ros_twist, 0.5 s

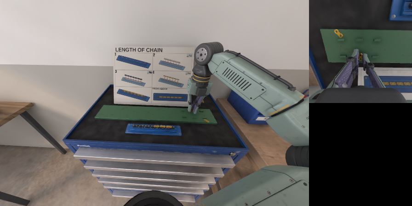R 624 -193 31, 1 0 -100, 7 100 0, 9. Base. Head -1 37. Camera 243 -2 354, 80 -2 -60, -2 -100 0

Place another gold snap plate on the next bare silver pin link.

twist: {linear: {x: -0.041, y: 0.083, z: 0.049}, angular: {x: -0.02, y: 0.00, z: -0.64}}
gripper: {position: 0.000}
cmd_vel: {linear: {x: 0.000, y: 0.000}, angular: {z: 0.000}}
head: {pan: 0.00, tilt: 0.00}
